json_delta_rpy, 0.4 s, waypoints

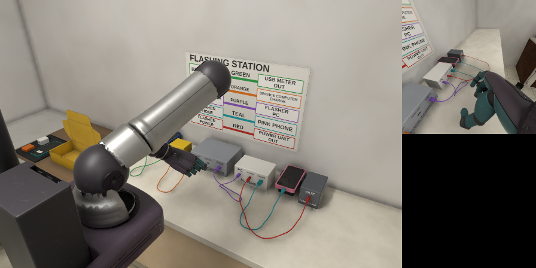R 492 62 1093, 64 2 -77, 3 -100 0, 37, tips 15 11 113, 15 83 114, 6 43 74, -10 40 66, -21 39 60. Base. Camera -258 -480 1723, 73 50 -47, 56 -83 -2

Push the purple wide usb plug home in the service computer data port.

{"arm": {"position": {"x": -6.3, "y": -0.8, "z": 5.2}, "rotation": {"roll": -0.4, "pitch": -0.5, "yaw": -0.5}, "thumb": {"thumb_x": -0.1, "thumb_y": -0.1, "thumb_z": 0.0}, "index": {"index_x": -0.1, "index_y": -0.4, "index_z": -0.4}, "middle": {"middle_x": 0.0, "middle_y": 0.1, "middle_z": -0.7}, "ring": {"ring_x": -0.1, "ring_y": 0.1, "ring_z": -0.7}, "little": {"little_x": 0.3, "little_y": -0.1, "little_z": 0.1}}, "base": {"forward": 0.1, "left": 0.0, "turn_left": 0.0}}
